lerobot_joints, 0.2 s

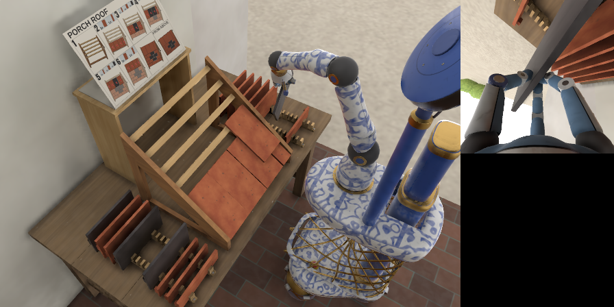R joints -6 20 -24 103 -29 47 -8, 506 -237 997, 9 -53 -84, 98 17 0, 4, tips 0 -16 146, 4 5 145, -6 5 144. Torso joints 481. Base. Camera -30 1040 2173, 34 -53 -78, -85 -53 -1
{"j1.pos": -6.1, "j2.pos": 19.8, "j3.pos": -24.4, "j4.pos": 103.3, "j5.pos": -28.8, "j6.pos": 47.3, "j7.pos": -8.3, "grip.pos": 3, "thumb_x.pos": 0.0, "thumb_y.pos": -16.0, "thumb_z.pos": 145.5, "index_x.pos": 3.7, "index_y.pos": 4.6, "index_z.pos": 145.2, "middle_x.pos": -6.0, "middle_y.pos": 4.7, "middle_z.pos": 143.8, "t1.pos": 480.7, "forward.pos": 0.0, "left.pos": 0.0, "turn_left.pos": 0.0}

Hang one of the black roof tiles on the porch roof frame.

{"j1.pos": -9.2, "j2.pos": 11.6, "j3.pos": -21.9, "j4.pos": 106.3, "j5.pos": -30.5, "j6.pos": 49.5, "j7.pos": -13.9, "grip.pos": 22, "thumb_x.pos": 0.0, "thumb_y.pos": 12.9, "thumb_z.pos": 126.5, "index_x.pos": -27.5, "index_y.pos": -15.9, "index_z.pos": 112.5, "middle_x.pos": 24.0, "middle_y.pos": -13.6, "middle_z.pos": 114.8, "t1.pos": 480.9, "forward.pos": 0.1, "left.pos": 0.0, "turn_left.pos": 0.0}
